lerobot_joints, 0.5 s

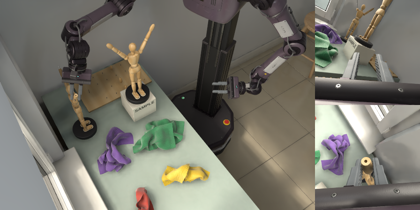R joints 67 14 -23 38 -64 -56 -153, 759 -213 1165, 43 7 -90, 63 -74 24, 18. L joints -21 38 -65 65 56 67 -108, 193 151 911, 64 -76 12, -72 -54 43, 30. Torso joints 934. Base. Camera 1184 534 2207, -46 -35 -82, -59 81 -2
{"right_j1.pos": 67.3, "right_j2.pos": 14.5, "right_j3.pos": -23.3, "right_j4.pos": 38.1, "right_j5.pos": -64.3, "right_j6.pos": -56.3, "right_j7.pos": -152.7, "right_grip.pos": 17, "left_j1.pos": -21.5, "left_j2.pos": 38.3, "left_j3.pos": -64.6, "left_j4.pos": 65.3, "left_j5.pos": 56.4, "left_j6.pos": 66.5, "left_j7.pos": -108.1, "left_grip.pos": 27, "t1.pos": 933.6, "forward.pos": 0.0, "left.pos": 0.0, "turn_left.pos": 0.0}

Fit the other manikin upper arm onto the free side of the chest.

{"right_j1.pos": 66.3, "right_j2.pos": 15.2, "right_j3.pos": -23.7, "right_j4.pos": 38.9, "right_j5.pos": -63.9, "right_j6.pos": -55.5, "right_j7.pos": -152.9, "right_grip.pos": 10, "left_j1.pos": -21.5, "left_j2.pos": 38.2, "left_j3.pos": -64.6, "left_j4.pos": 65.2, "left_j5.pos": 56.4, "left_j6.pos": 66.6, "left_j7.pos": -108.1, "left_grip.pos": 27, "t1.pos": 933.7, "forward.pos": 0.0, "left.pos": 0.0, "turn_left.pos": 0.0}
